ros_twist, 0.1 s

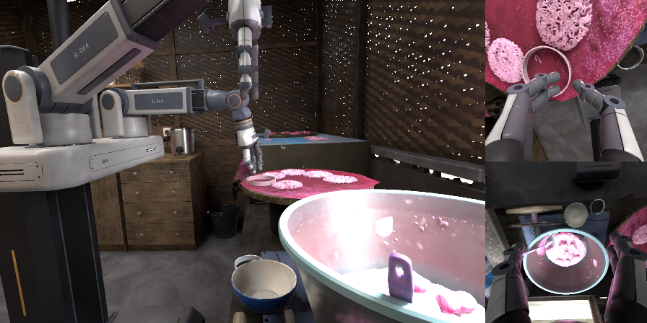R 531 -309 1101, 0 0 -100, 0 100 0, 126, tips 0 -75 146, 12 74 147, -12 74 147. L 532 92 880, 19 14 -97, -32 -93 -20, 18, tips 0 18 145, 12 -17 146, -12 -17 146. Camera 548 -777 1036, -7 99 -15, 100 6 -4

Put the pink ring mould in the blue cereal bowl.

right_twist: {linear: {x: 0.000, y: 0.000, z: 0.000}, angular: {x: 0.00, y: 0.00, z: 0.00}}
right_gripper: {position: 0.126}
right_thumb: {thumb_x: 0.000, thumb_y: 0.000, thumb_z: 0.000}
right_index: {index_x: 0.000, index_y: 0.000, index_z: 0.000}
right_middle: {middle_x: 0.000, middle_y: 0.000, middle_z: 0.000}
left_twist: {linear: {x: 0.003, y: -0.001, z: -0.041}, angular: {x: 0.00, y: 0.00, z: 0.00}}
left_gripper: {position: 0.018}
left_thumb: {thumb_x: 0.000, thumb_y: 0.000, thumb_z: 0.000}
left_index: {index_x: 0.000, index_y: 0.000, index_z: 0.000}
left_middle: {middle_x: 0.000, middle_y: 0.000, middle_z: 0.000}
